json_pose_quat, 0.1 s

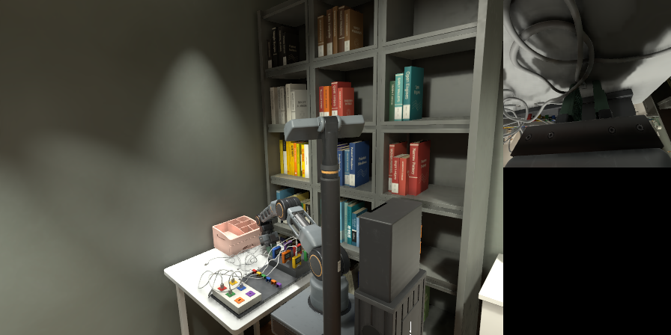R 530 -185 20, -46 11 -88, -22 -97 0, 21. Base. Camera -495 832 762, 74 -65 -18, -67 -74 -6
{"arm": {"position": [0.530, -0.185, 0.020], "rotation": [0.030, -0.964, 0.109, 0.243], "gripper": 0.021}, "base": [0.000, 0.000, 0.000]}

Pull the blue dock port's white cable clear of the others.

{"arm": {"position": [0.532, -0.184, 0.028], "rotation": [0.030, -0.964, 0.109, 0.242]}}
